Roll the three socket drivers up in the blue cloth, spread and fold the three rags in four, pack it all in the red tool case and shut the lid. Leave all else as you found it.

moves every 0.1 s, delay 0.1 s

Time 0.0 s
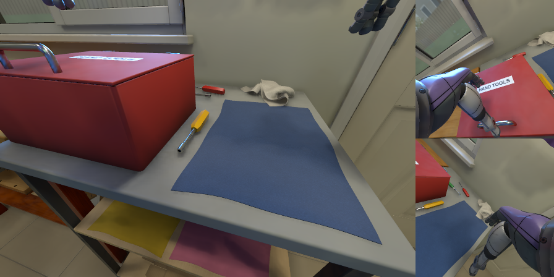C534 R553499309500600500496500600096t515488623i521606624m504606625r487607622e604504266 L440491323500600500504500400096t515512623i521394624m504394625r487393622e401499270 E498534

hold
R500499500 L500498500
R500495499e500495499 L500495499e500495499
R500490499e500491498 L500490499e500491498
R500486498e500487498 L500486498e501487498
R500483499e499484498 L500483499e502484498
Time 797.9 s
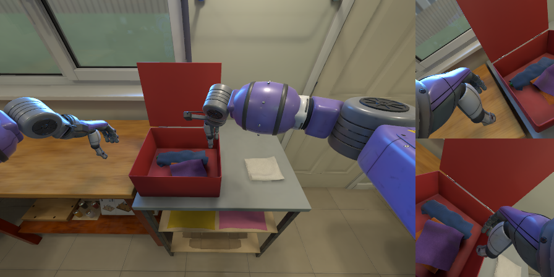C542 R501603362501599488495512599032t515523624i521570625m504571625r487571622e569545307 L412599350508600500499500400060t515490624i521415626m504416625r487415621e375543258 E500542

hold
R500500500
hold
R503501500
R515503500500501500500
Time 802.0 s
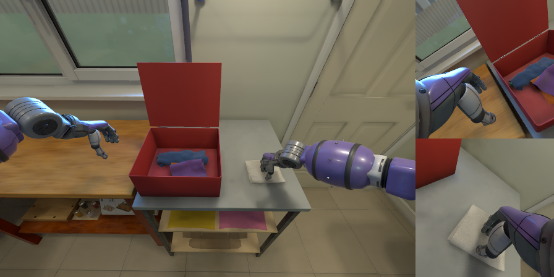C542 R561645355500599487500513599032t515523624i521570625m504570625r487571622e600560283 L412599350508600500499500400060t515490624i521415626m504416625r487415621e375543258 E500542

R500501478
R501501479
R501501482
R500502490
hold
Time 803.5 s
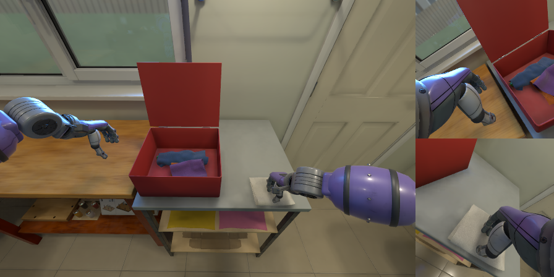C542 R561645330500599487500513599032t515523624i521571625m504570625r487571622e611558269 L412599350508600500499500400060t515490624i521415626m504416625r487415621e375543258 E500542

R500502480
R500502483
R500502487
R500502492i499499501
Rm499500501
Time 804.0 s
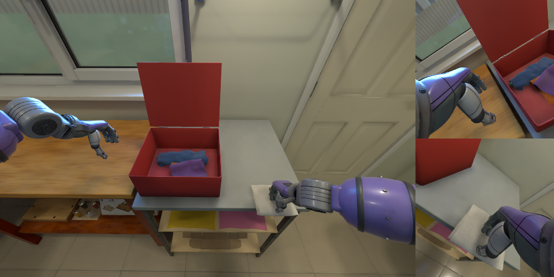C542 R561645322500599487500513599033t515523624i521571625m505570625r487571622e613557264 L412599350508600500499500400060t515490624i521415626m504416625r487415621e375543258 E500542

hold
Ri500499500m499500500
R501502499
R501498499
R501493499501500500500
R500489499503500500500i501500499
R500486499505500500500i501501499m500501500r500501500
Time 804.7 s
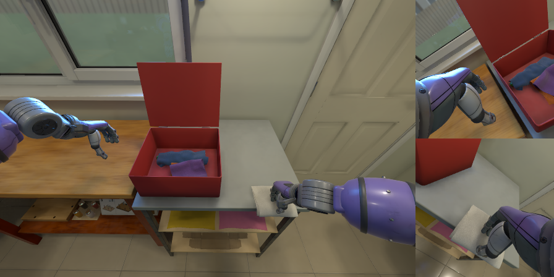C542 R561644321500599488500512599032t515523624i520570626m504570625r487571622e614557263 L412599350508600500499500400060t515490624i521415626m504416625r487415621e375543258 E500542

R500485499507500500500
R500485498510500500500t500498500i500503500m500502500r500502500
R500485497513500500500
R500485496515500500500t500497500i500503500m500503500r500503500
R500488495517500500500
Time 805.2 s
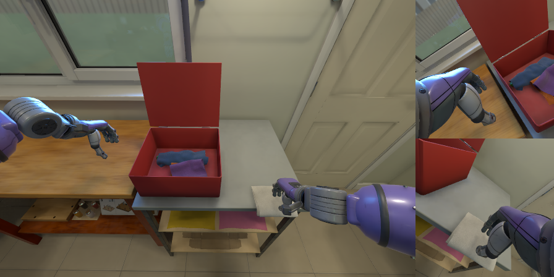C542 R561636321500600503500497600035t515522624i521572625m504572625r487573622e617554257 L412599350508600500499500400060t515490624i521415626m504416625r487415621e375543258 E500542

R500491495518500500500t500497500i500503500m500503500r500503500
R500495496517500500500
R500498496517500500500t500497500i500503500m500502500r500502500
R500500494517500500500e499507496
R500500493517500500500t500498500i500502500m501502500r500502500
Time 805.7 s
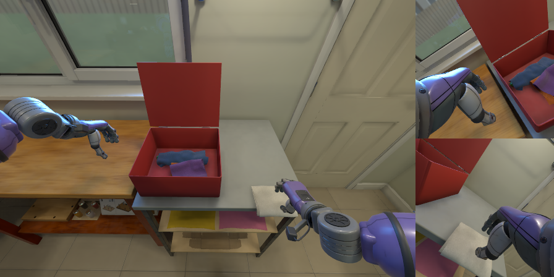C542 R561632320500594533500467594042t515518624i521576625m503576625r487576622e619556250 L412599350508600500499500400060t515490624i521415626m504416625r487415621e375543258 E500542

R500500493517500500500
R500501492517500500500t500498500i500501500m500502500r500502500
R500502492517499500500
R500502491517499500500i500501500
R499505489517500500500
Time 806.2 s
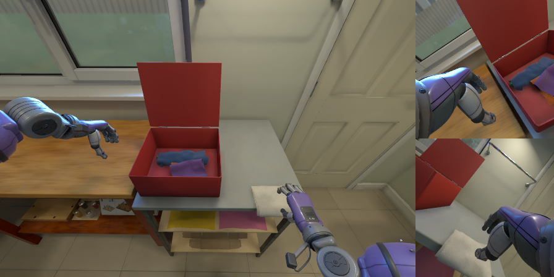C542 R561631317500580560500440580047t515516624i521578625m504578625r487579622e617562248 L412599350508600500499500400060t515490624i521415626m504416625r487415621e375543258 E500542

R499510486517500500500t500499500i500501500m500501500r500501500
R500516483517500500500
R500519482517500500500
R500520485515500500500
R500520488512500500500
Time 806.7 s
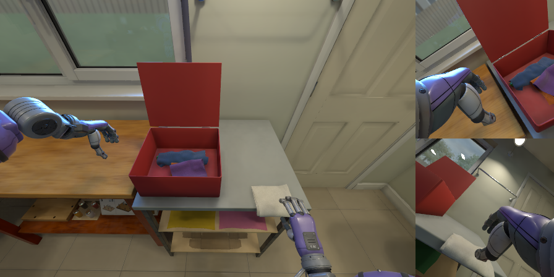C542 R561636310500558582500418558049t515515624i521579625m504579625r487580622e611575247 L412599350508600500499500400060t515490624i521415626m504416625r487415621e375543258 E500542

R499518494510500500500
R499516499508500500500
R500516502507500500500e483518505
R501516502506501500500
R500513503504501500500
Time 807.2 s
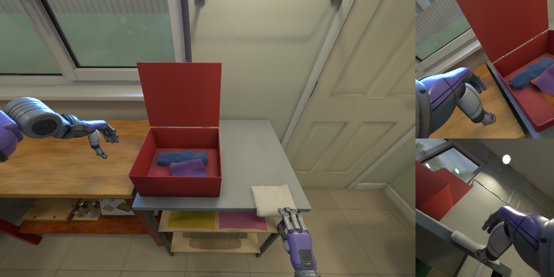C542 R561645307499542591500409542049t515515624i521579625m504579625r487580622e602587248 L412599350508600500499500400060t515490624i521415626m504416625r487415621e375543258 E500542

R500509502503500500500
R500505501
R500502500
hold
hold
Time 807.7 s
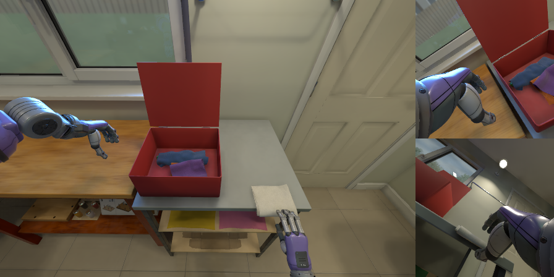C542 R561649308499537593500407537049t515515624i521579625m504579625r487580622e597591248 L412599350508600500499500400060t515490624i521415626m504416625r487415621e375543258 E500542

R500502505t500499500i500502500m500501500r500501500
R500503510i500501500
R500502514
R500500514m500499500
R500499513
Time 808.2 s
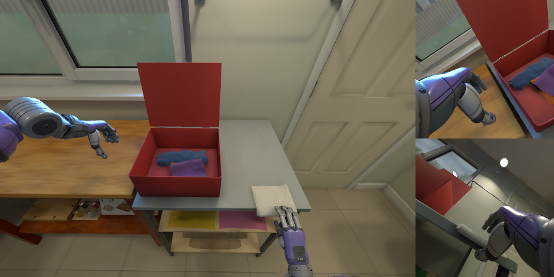C542 R561650312499537593500407537051t515514624i521580625m504580625r487580622e597592249 L412599350508600500499500400060t515490624i521415626m504416625r487415621e375543258 E500542

R500499511t500502500i500498500m500497500r500497500
R500499508t500505500m500499500
R500499506t500502500m500498500r500498500
R500498504r500497500
R500498503t500505500i499496500m500497500r500495500
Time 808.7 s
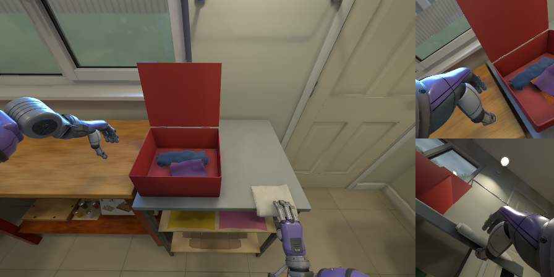C542 R561649317499537593500407537046t515517624i521578625m504578625r487578622e596591251 L412599350508600500499500400060t515490624i521415626m504416625r487415621e375543258 E500542

R500498501t500501500i500498500r500498500
R500498500t500504500i500496500m500495500r500497500
Ri500499500m500499500r500496500
Rt501510498i500495499m500497499
Rt500503500i500497500m500496500r500497500
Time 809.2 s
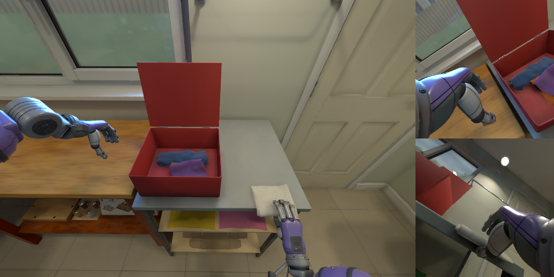C542 R561648318499537593500407537038t515521624i521574625m504573625r487572622e597591252 L412599350508600500499500400060t515490624i521415626m504416625r487415621e375543258 E500542

Rt500502500i500496500
R500500499t499498501i500501501m500501500r500497500
Rt500506499i500497500m500499499r500497500
Rt500499500i500501500m500499500r500499500
Rt500506499i500496499m500496500r500497500
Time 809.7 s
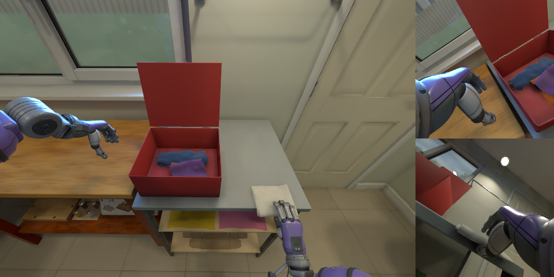C542 R561648317499537593500407537029t515526624i521570625m504571625r487568622e597591252 L412599350508600500499500400060t515490624i521415626m504416625r487415621e375543258 E500542

Rt500499501i500499501m500499501r500499500
Ri500500501r500498500
Rt500506499i500497499m500498499r500498500
Rt500501500i500497500m500499500r500499500
R500500499t500507498i500495499m500497499r500497500
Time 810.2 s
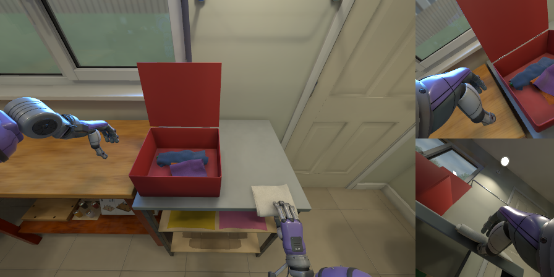C542 R561648317499537593500407537023t515529624i521567625m504568625r487565622e597591252 L412599350508600500499500400060t515490624i521415626m504416625r487415621e375543258 E500542

Rt500499501i500500501m500499501r500499500
Ri500499500m500499500r500498500
Rt500506499i500496499m500498499r500498500
Rt500503500i500495500m500495500
Rt500503499i500498500m500499500r500497500
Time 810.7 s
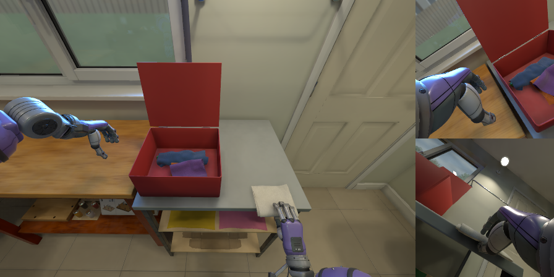C542 R561648317499537593500407537017t515532624i521563625m504565625r487562622e597591251 L412599350508600500499500400060t515490624i521415626m504416625r487415621e375543258 E500542

R500500499t500498501m500500501r500499500
Rt500499500i500499500m500499500r500498500
Rt501507498i500495499m500497499r500497500
Rt500501500i500499500m500499500r500499500
Rt500505499i500498499m500499499r500498500
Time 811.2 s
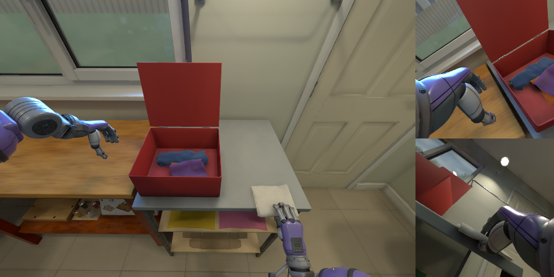C542 R561648317499537593500407537010t516536623i521559625m504562625r487559622e597591251 L412599350508600500499500400060t515490624i521415626m504416625r487415621e375543258 E500542

Rt499497502i500500501m500499501r500498500
Rt500501501i500497500m500496500r500495500
Rt500501501i500497501r500495500
Rt500504500i500495500m500495500r500495500
Rt500505500i500496500m500495500r500495500
Ri500494500m500495500r500495500
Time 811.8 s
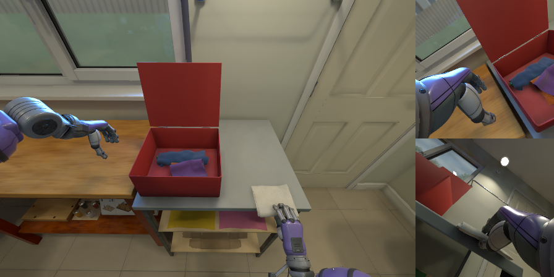C542 R561648317499537593500407537005t515537624i521557626m504558625r487553622e597591251 L412599350508600500499500400060t515490624i521415626m504416625r487415621e375543258 E500542

Rt500505500i500494500m500495500r500495500
Rt500507500i500493499m500494500
Rt500504499i500492498m500494500
Rt500504498i499495498m500493499
Rt501514496i499490497m501495497
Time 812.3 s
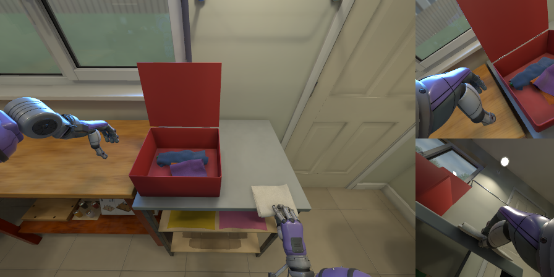C542 R561648317499537593500407537002t515536626i522553627m503553627r487550623e597591251 L412599350508600500499500400060t515490624i521415626m504416625r487415621e375543258 E500542

Rt502522493i498488495m501494496
Rt502527490i498485494m501493495
Rr501495497
R500501499
hold
R501502499m501492496
R500503499
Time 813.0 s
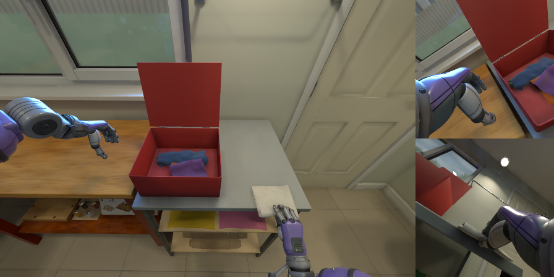C542 R561648317499537593499407537000t514538626i520553626m503553626r487549622e597591251 L412599350508600500499500400060t515490624i521415626m504416625r487415621e375543258 E500542

R500503499
hold
hold
R500497500497501500500
R500492500495500500500
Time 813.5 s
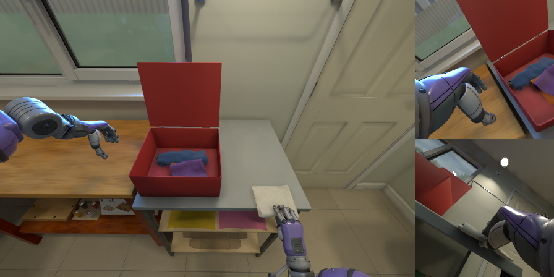C542 R561648317499537593499407537001t514538626i520553626m503553626r486550622e597591251 L412599350508600500499500400060t515490624i521415626m504416625r487415621e375543258 E500542

R500487501494500501500
R500484503493500500500
R501482506492500500500
R501481508492500500500e517477504
R500483509492500500500
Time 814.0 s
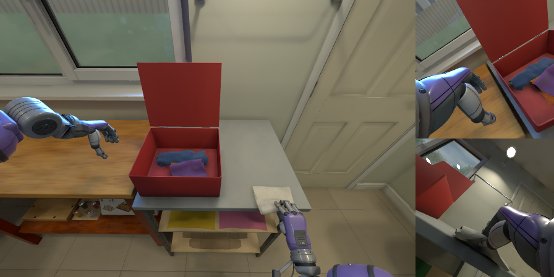C542 R561641318500548587500413548000t514538625i520553626m503553626r487546621e604583251 L412599350508600500499500400060t515490624i521415626m504416625r487415621e375543258 E500542

R499485509493500500500
R500491506
R500497502498499500500
R500500500
R500500500500500500500
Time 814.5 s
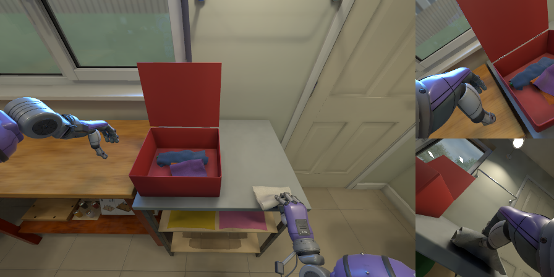C542 R560637321499556583499417556000t514538625i520553626m503553626r487546621e609576252 L412599350508600500499500400060t515490624i521415626m504416625r487415621e375543258 E500542

hold
hold
R500493506496500500500
R500486513491500500500
R500479518487500500500
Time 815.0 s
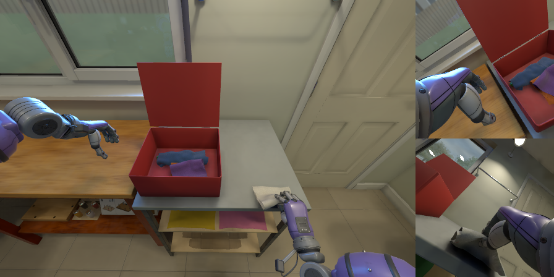C542 R561635322500559581499419559000t514538625i520553626m503553626r487546621e610575252 L412599350508600500499500400060t515490624i521415626m504416625r487415621e375543258 E500542

R499477519485500500500
R499475519484500500500
R498475519484500500500
R497474519484500500500
R496475518485500500500
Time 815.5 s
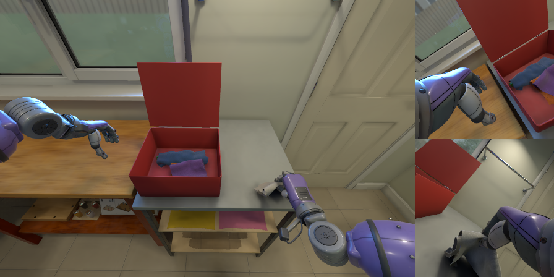C542 R560623332500579562500438579000t514538625i520553626m503553626r487546621e616562253 L412599350508600500499500400060t515490624i521415626m504416625r487415621e375543258 E500542

R495475518485500500500
R493475517485500500500
R492476516486500500500
R491475516486500500500e497486519
R489474517486500500500e494486524
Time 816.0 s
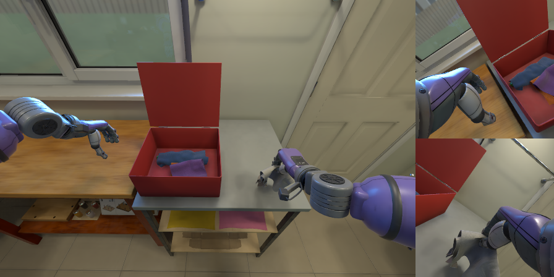C542 R556611340500592540499460592000t514538625i520553626m503553626r487546620e617553257 L412599350508600500499500400060t515490624i521415626m504416625r487415621e375543258 E500542

R486473518486500500500
R483472517486500500500
R481473516486500500500
R483477514489500500500
R486482511492500500500
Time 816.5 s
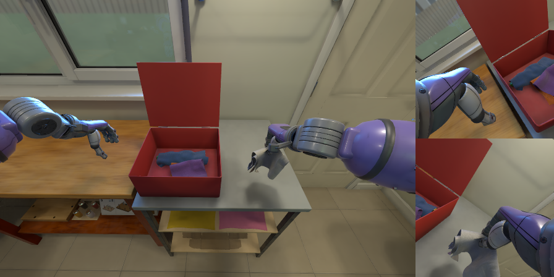C542 R548597347500599516499484599000t514538625i520553626m503553626r487546620e612547271 L412599350508600500499500400060t515490624i521415626m504416625r487415621e375543258 E500542

R492490506495500500500
R497496502
hold
hold
hold
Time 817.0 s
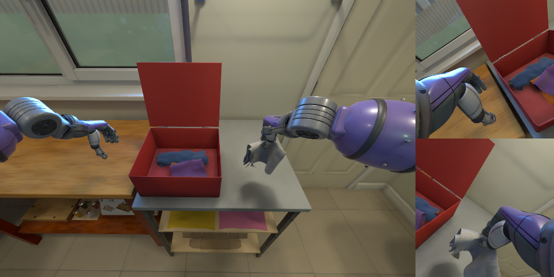C542 R545593349500599511499489599000t514538625i520553626m503553626r487546620e609545277 L412599350508600500499500400060t515490624i521415626m504416625r487415621e375543258 E500542

hold
hold
hold
hold
hold
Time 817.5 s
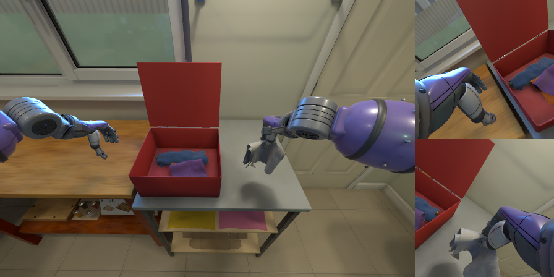C542 R545593349500599511499489599000t514538625i520553626m503553626r487546620e609545277 L412599350508600500499500400060t515490624i521415626m504416625r487415621e375543258 E500542

hold
hold
hold
hold
hold
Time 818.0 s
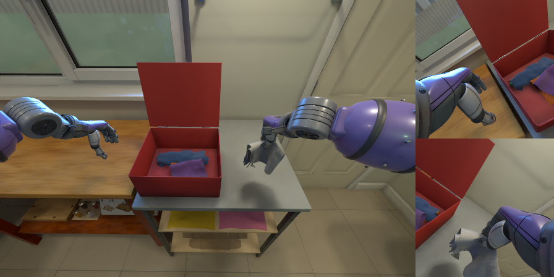C542 R545593349500599511499489599000t514538625i520553626m503553626r487546620e609545277 L412599350508600500499500400060t515490624i521415626m504416625r487415621e375543258 E500542

hold
hold
hold
hold
hold
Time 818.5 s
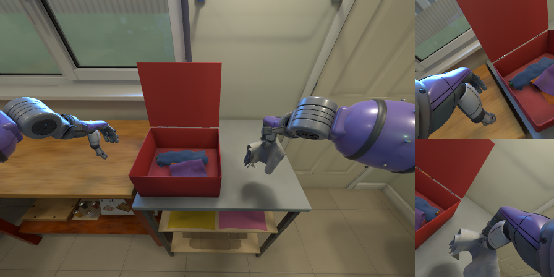C542 R546593349500599511499489599000t514538625i520553626m503553626r487546620e609545277 L412599350508600500499500400060t515490624i521415626m504416625r487415621e375543258 E500542

hold
hold
hold
hold
hold
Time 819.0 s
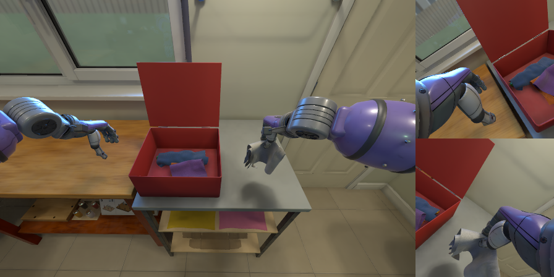C542 R545593349500599511499489599000t514538625i520553626m503553626r487546620e609545277 L412599350508600500499500400060t515490624i521415626m504416625r487415621e375543258 E500542

hold
hold
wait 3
R493493502498501500500
R485486505496501500500
R477481507495500500500
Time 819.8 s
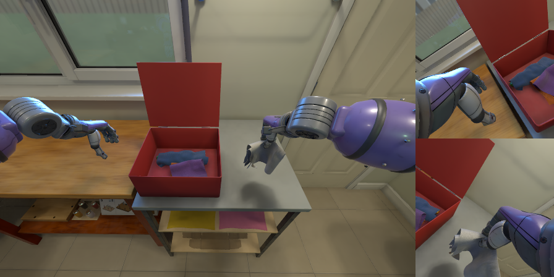C542 R545592350500600510500490600000t514538625i520553626m503553626r487546620e608545278 L412599350508600500499500400060t515490624i521415626m504416625r487415621e375543258 E500542

R473481508494500500500e479489525
R470480508494500500500
R470483506494500500500
R468487504494499500500
R466488504495498500500
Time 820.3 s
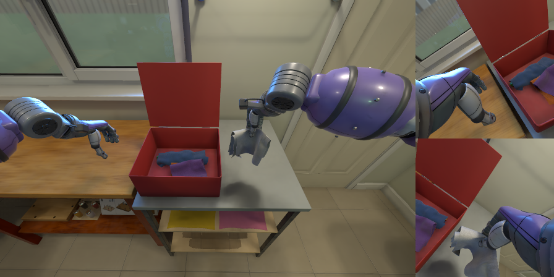C542 R531583353500600499500501600000t514538625i520553626m503553626r488546620e597540291 L412599350508600500499500400060t515490624i521415626m504416625r487415621e375543258 E500542

R463490504495498500500
R462492503495498500500
R463494502496497500500e469493518
R465496502497497500500e471493515
R469498500497497500500
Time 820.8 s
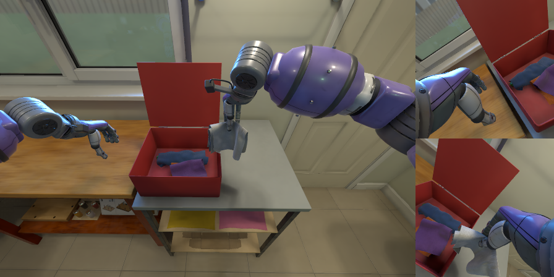C542 R512578354500599490496510599000t514538625i520553626m503553626r488546620e581537302 L412599350508600500499500400060t515490624i521415626m504416625r487415621e375543258 E500542

R471500499497497500500
R473500498497497500500
R474501497498497500500
R476501497498497500500
R478502497498497500500
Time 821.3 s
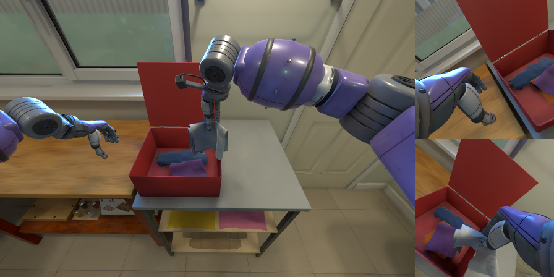C542 R497578354502599485491515598000t515538625i520553626m503553626r488546620e568536308 L412599350508600500499500400060t515490624i521415626m504416625r487415621e375543258 E500542

R479502497498497500500
R479503497498497500500
R481504497498497500500
R482506498498497500500
R483508499498497500500
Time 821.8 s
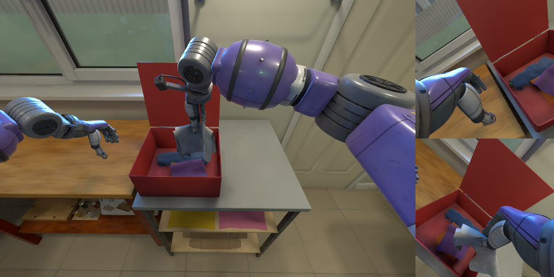C542 R486579352503598481485519597000t515538625i520553626m503553626r488546620e559537310 L412599350508600500499500400060t515490624i521415626m504416625r487415621e375543258 E500542

R483510499498497500500e484501502
R484512499
R487513499499498500500
R490515498498498499500
R493515499498498499500
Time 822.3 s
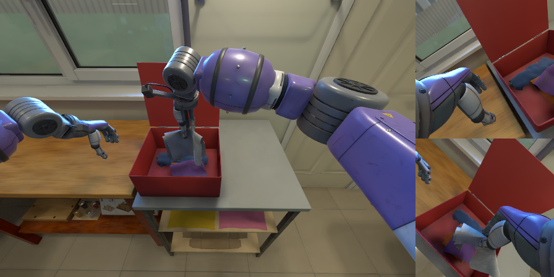C542 R478585351504597478481522596000t514537626i520553626m504553626r488546620e551539311 L412599350508600500499500400060t515490624i521415626m504416625r487415621e375543258 E500542

R495515499499498500500
R498518499499498500500
R499520498
R499521498499499500500
R499520498498499500500
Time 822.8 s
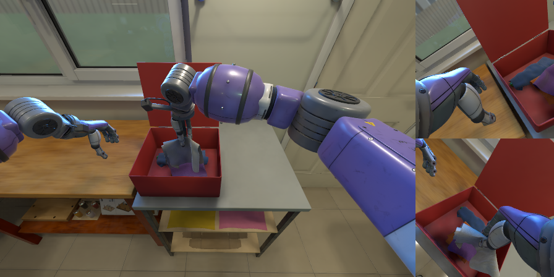C542 R475594350506597476478525594000t514537626i520553626m504553626r488546620e548544310 L412599350508600500499500400060t515490624i521415626m504416625r487415621e375543258 E500542

R499519499
R499517499499499500500
R500514499
R500507499500499500500
hold
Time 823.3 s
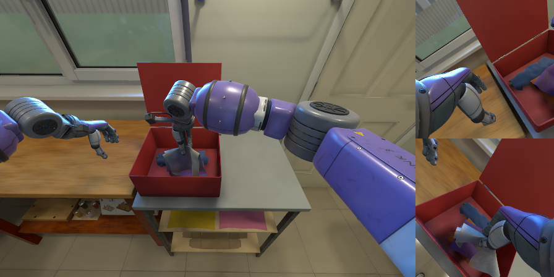C542 R475603350506596474477527593000t514537626i520553626m504552626r488546620e548549310 L412599350508600500499500400060t515490624i521415626m504416625r487415621e375543258 E500542

hold
hold
hold
hold
hold
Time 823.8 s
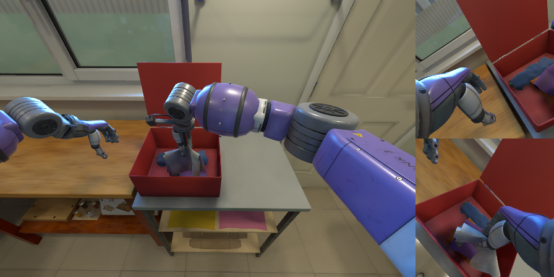C542 R475604350507596474476527593000t514537626i520553626m504552626r488546620e548549310 L412599350508600500499500400060t515490624i521415626m504416625r487415621e375543258 E500542

hold
hold
hold
hold
R500502500
